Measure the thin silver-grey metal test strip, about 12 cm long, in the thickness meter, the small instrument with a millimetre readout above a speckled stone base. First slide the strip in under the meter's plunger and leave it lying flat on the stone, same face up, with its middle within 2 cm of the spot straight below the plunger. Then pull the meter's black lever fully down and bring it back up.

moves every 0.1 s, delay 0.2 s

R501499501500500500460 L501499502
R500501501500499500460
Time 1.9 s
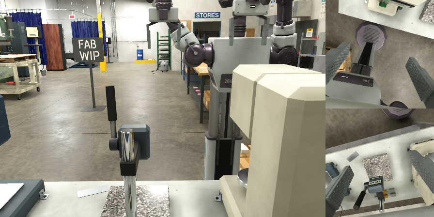C516 R501516503500600500600500500104e491452565 L575513477500600500400500500104e626442532

R498504500499497501460e499501501 L502500501
R494510499498494502464e497502503 L502500501
R490515497498492503500e492505502
R486522495497488503500e484511499
R482527493496485504500
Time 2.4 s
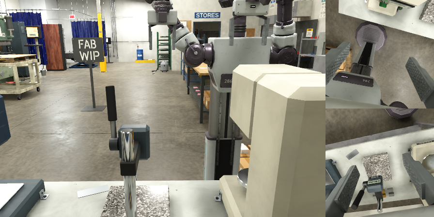C516 R498520502498600498600502508069e490453565 L575513477500600500400500500104e626441532

R479531492496483505500
R478532491495482505500
R478533491495482505500
R478533491495482505500e481518500
R478533491495482506500e485516501
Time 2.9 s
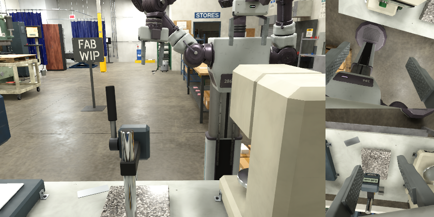C516 R486537497492599489592512538060e477463565 L575513477500600500400500500104e626442532

R479532491495481506500
R478533491495481506500
R478532491495482505500
R477533491496482505500
R477533490496482506500
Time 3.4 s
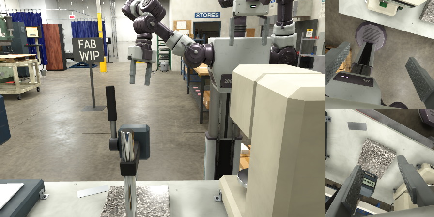C516 R475554492489597479575523563060e468473565 L575513477500600500400500500104e626442532

R479532491495482506500
R480532491496482506500
R480532491497483508500
R480533492499484509500
R481534492501485510500
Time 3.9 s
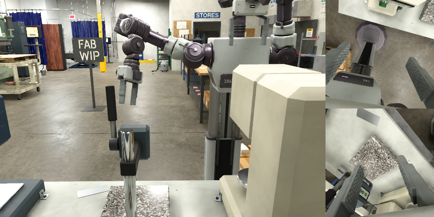C516 R462574486488594467544534583060e456494566 L575513477500600500400500500104e626442532

R481534492504487512500
R482534492505488514500
R482535492506489515500
R482534493506489516500
R483534493507489516500
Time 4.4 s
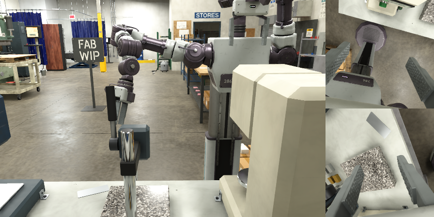C516 R453591481478593469517535592060e452503558 L575513477500600500400500500104e626442532

R483533493507490516500
R483534493507490515500
R483534492506489516500
R483533492506489516500
R483532491507490516500
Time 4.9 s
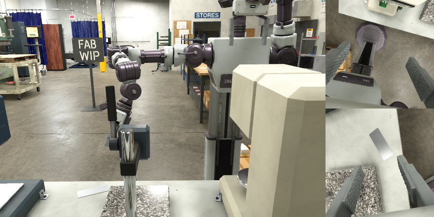C516 R444610476459588474490524597060e449526546 L575513477500600500400500500104e626442532

R483532491507490515500
R486529492506490514500
R488524494504492512500
R491517496503494509500
R493512498502495507500
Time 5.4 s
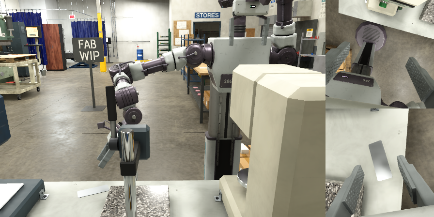C516 R434628470441577475466505594060e453549540 L575513477500600500400500500104e627442532

R496506500501497505500
hold
hold
hold
hold
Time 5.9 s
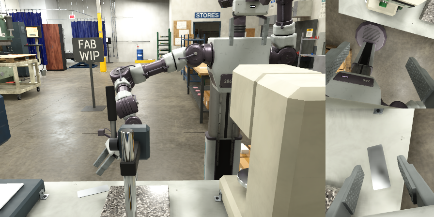C516 R432632469437573474461500592060e453551541 L575513477500600500400500500104e627442532

hold
R502497502
hold
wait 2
R502503500
R504509498
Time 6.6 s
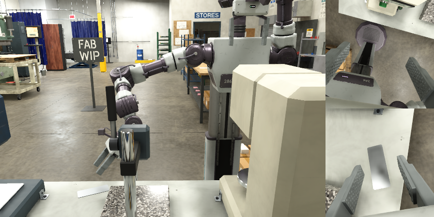C516 R432631470437573473461500592060e453551541 L575513477500600500400500500104e626442532

R506518497e505512495
R507524496500501500500e507516493
R508528496
R507528497500500500500
R505523498
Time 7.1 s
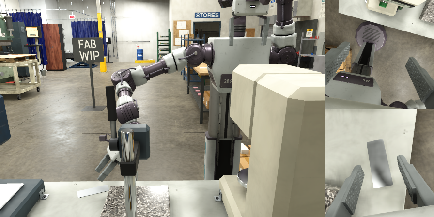C516 R434641468437573474462500593060e456558538 L575513477500600500400500500104e626441532

R503517500
R502511501
R501507502
R501506502
R501506502501500499490
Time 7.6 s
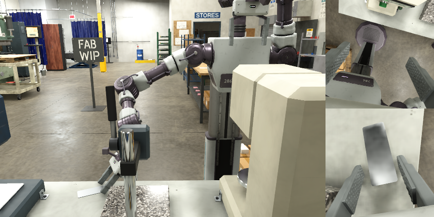C516 R436650467437573474462500593059e458563537 L575513477500600500400500500104e626441532

R501506502501500499490
R501506502501500499490
R501506502501500499490
R501505502501499499490
R500505502501499499485
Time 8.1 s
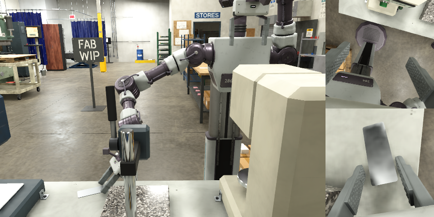C516 R436651466436573474463500593048e458563537 L575513477500600500400500500104e626441532

hold
hold
hold
hold
R500504502
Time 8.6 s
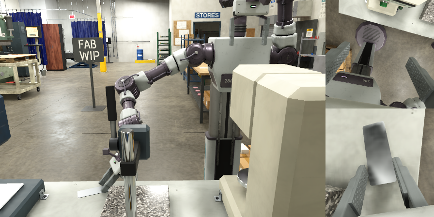C516 R436651466437573474462500592044e458563537 L575513477500600500400500500104e626441532

R501501502
R502496502501499500500
R505484502501496500500
R509471500500492500500
R513464500500489500500
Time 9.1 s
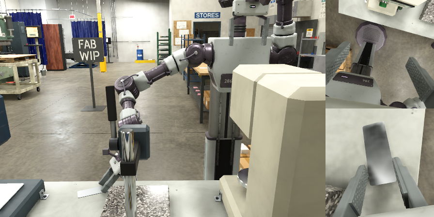C516 R436650466437573474461499592044e457561538 L574513477500600500400500500104e626441532

R515463500500488500500
R513470499500490500500
R508481499500493500500
R504491500500496500500
hold
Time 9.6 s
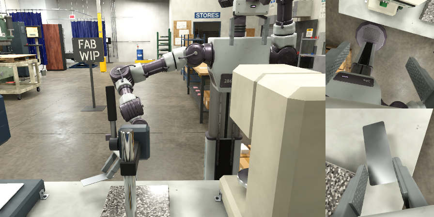C516 R442634466443573462445500583044e453548542 L575512478500600500400500500104e627441532

hold
R501498501
R502498500
R507498497500498500500
R514499494500495500500
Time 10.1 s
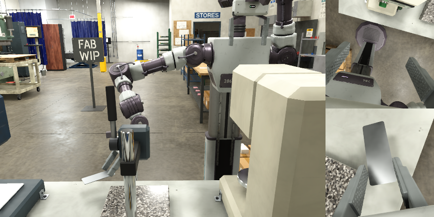C516 R442633466444573461443500582044e452548542 L575513477500600500400500500104e627441532

R526501488499490500500
R536503482499486500500
R543503479499483500500
R545502478499483500500
R545503476499483500500
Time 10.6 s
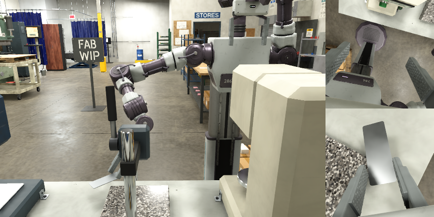C516 R452634460450573454432500573044e453551541 L575513477500600500400500500104e626441532

R541504476500483500500
R533504477500486500500
R526504478499490500500
R519504482499494500500
R513502485
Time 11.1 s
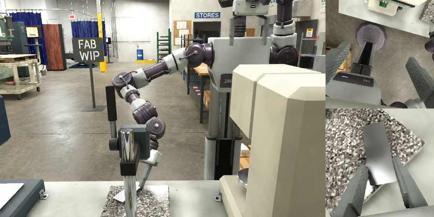C516 R475637446467573441413500549044e458561536 L575513477500600500400500500104e626441532

R509501490
R507500493
R505500497
R503500499500500500516
hold
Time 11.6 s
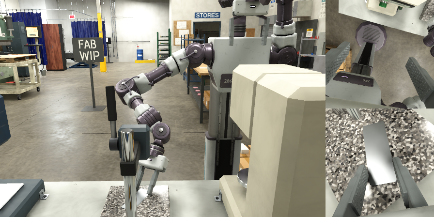C516 R480638439469573439411500546044e461566532 L575513477500600500400500500104e626441532

R501498501
hold
hold
hold
hold
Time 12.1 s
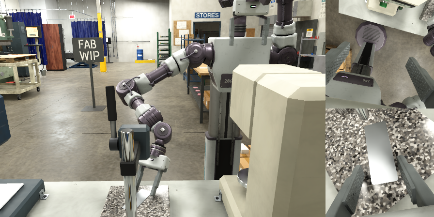C516 R481638439469573439411500545060e461566532 L575513477500600500400500500104e626441532

hold
hold
R500500501
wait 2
R502497505
R504493510
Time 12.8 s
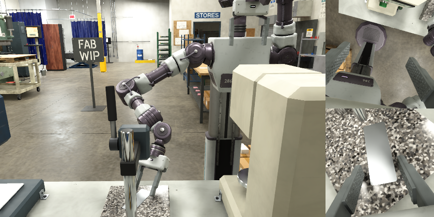C516 R481638439469573439411500545060e461565532 L575513477500600500400500500104e626441532

R507485516
R509479520500499500500
R504469518500497500500
R497461513500494499500
R490455507500492499500
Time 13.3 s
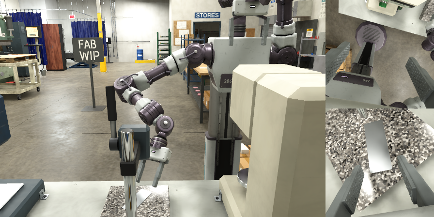C516 R483629446470573438410500544060e457559535 L575513477500600500400500500104e626441532

R485451503500492499500
R483449501500491499500
R484448501500491499500
R485448502500491499500
R485448502500491498500
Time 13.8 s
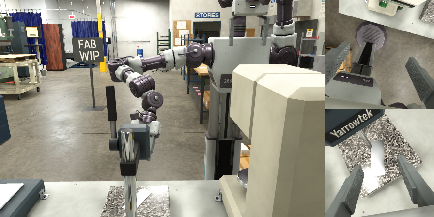C516 R475604448481573434404502529060e450535543 L575513477500600500400500500104e626441532

R484448502500490498500
R484449502500490499500
R484449502499491499500e504470520
R484449502499491499500
R485451503500491499500
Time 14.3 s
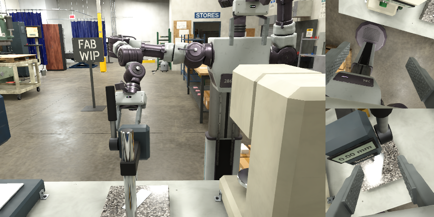C516 R466577449495573432401504512060e450512555 L575513477500600500400500500104e626441532

R487456503500492499500
R491467502500494499500
R495479501500496499500
R498490501
hold
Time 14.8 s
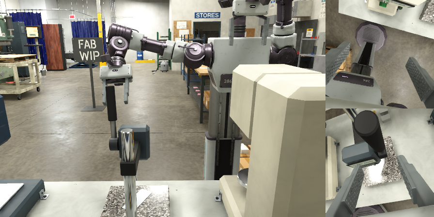C516 R460558450504573432400506500060e452505560 L575513477500600500400500500104e626442532

hold
hold
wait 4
R502500502
hold
hold
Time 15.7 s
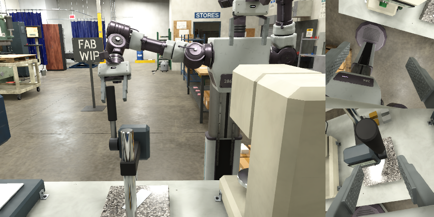C516 R459557450505573432400506499060e452504560 L575513477500600500400500500104e626442532

hold
R502499497500500501484
R502500491
R502502483
R501502478
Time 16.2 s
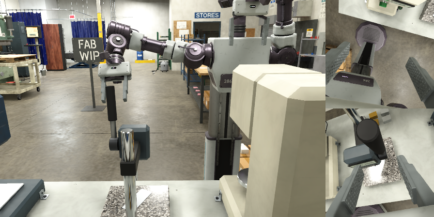C516 R460557448505573432400506499055e452506558 L575513477500600500400500500104e626442532

R500503477
R500503479499500500500
R502501483
R503498489
R503498494
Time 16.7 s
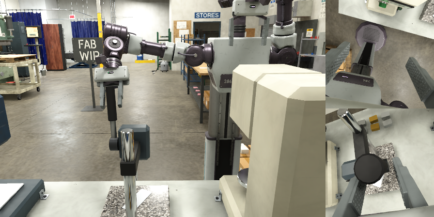C516 R459559436505573432400506499044e451508546 L575513477500600500400500500104e626442532

hold
hold
hold
R501499501500500500471
hold
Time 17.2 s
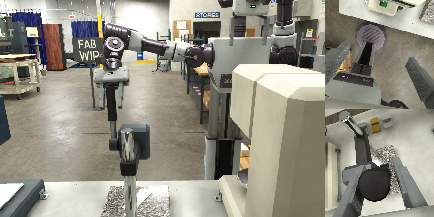C516 R460559434505573432400506499044e452505545 L575513477500600500400500500104e626442532

hold
hold
hold
hold
hold
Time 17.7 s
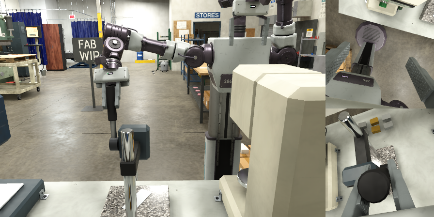C516 R460559434505573432400506499027e452505544 L575513477500600500400500500104e627442532

hold
R500498504498500500500
R500499506496500500500
R505498505493499500500e491551506
R505499507491499500500e493582498 Le497501497
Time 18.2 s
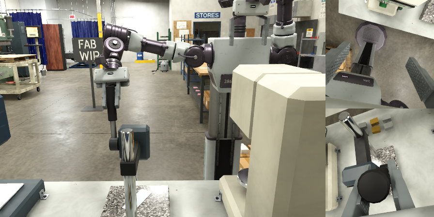C516 R460559434505572430400506499027e451509546 L575513477500600500400500500104e627442532

R504500510489499500500e499590498
R503500512488500500500e506581501
R503502513487500500500e512572508
R503503516483500500500e517568520 L503499502
R502505518480500500500e523569531
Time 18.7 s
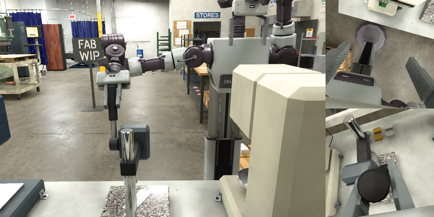C516 R460560439505559419400505498027e452547547 L575513477500600500400500500104e627441533

R502506519480500500500e530568530
R502508518481500500500e537564525
R502509517481500499500
R502510517481501499500
R501511516482501499500
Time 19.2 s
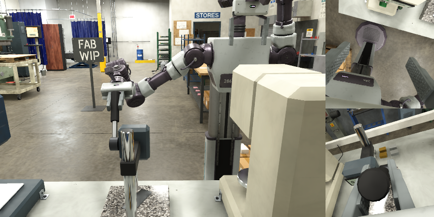C516 R460562446505530405400503495027e464575559 L575513477500600500400500500104e627441532

R501512515482501499500
R501513514482501499500
R502514513482501499500
R502514511484501499500
R502513510486501499500
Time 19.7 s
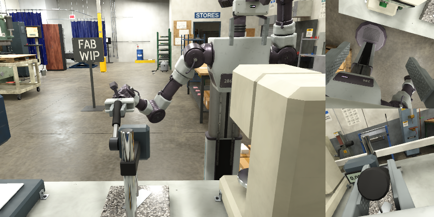C516 R460569454505492400400501495027e493602567 L575513477500600500400500500104e626441532

R502511508489501499500
R502508506493501499500
R502506504496501499500
R502506504496501499500
hold
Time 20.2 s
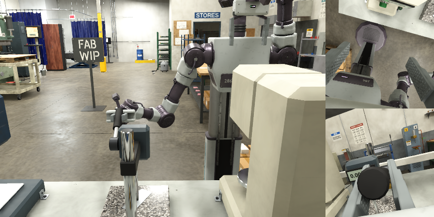C516 R460572457505475403400501494027e501606566 L575513477500600500400500500104e626441532

R502507504
hold
hold
R502505503501501500500
R502503501504501500500
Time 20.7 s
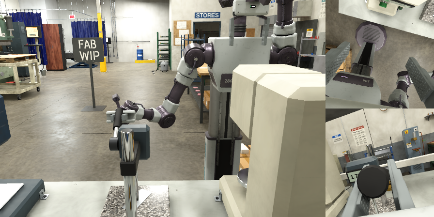C516 R459572457505473404400501494027e501607566 L575513477500600500400500500104e626441532

R502499498510500500500e491496501
R502493495516500500500
R502491492520500500500
R502490491521500500500
R502491491520500501500
